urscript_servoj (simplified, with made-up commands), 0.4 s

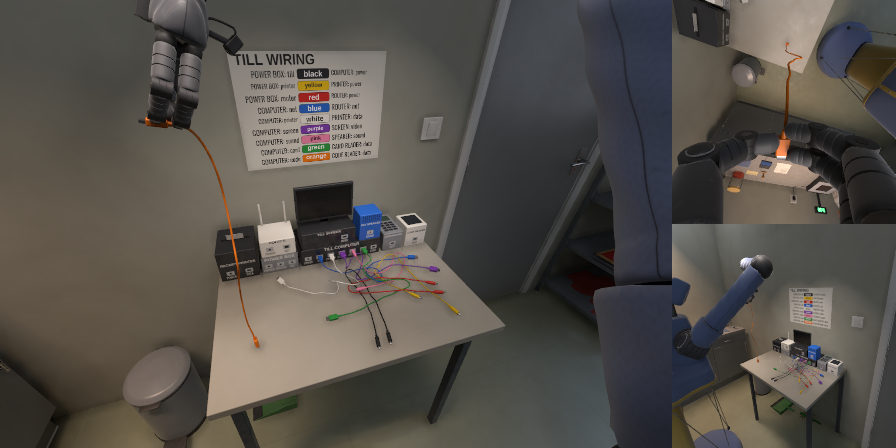R joints 137 23 -99 98 -64 54 -13, 633 93 1410, -11 38 -92, -96 -27 1, 6, tips 0 -17 159, 15 10 161, -15 15 162. Torso joints 663. Base. Head -17 32. Camera 142 -30 1500, 81 -25 -54, -29 -96 0
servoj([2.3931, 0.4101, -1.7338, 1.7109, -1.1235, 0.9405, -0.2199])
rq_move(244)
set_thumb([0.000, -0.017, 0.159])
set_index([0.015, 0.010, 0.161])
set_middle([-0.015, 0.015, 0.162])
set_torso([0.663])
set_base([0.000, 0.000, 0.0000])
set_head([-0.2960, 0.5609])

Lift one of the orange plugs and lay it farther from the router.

servoj([2.3614, 0.5010, -1.7381, 1.8260, -1.1202, 0.8856, -0.2191])
rq_move(255)
set_thumb([0.000, -0.002, 0.150])
set_index([0.015, -0.003, 0.154])
set_middle([-0.015, 0.000, 0.153])
set_base([0.000, 0.000, -0.0001])
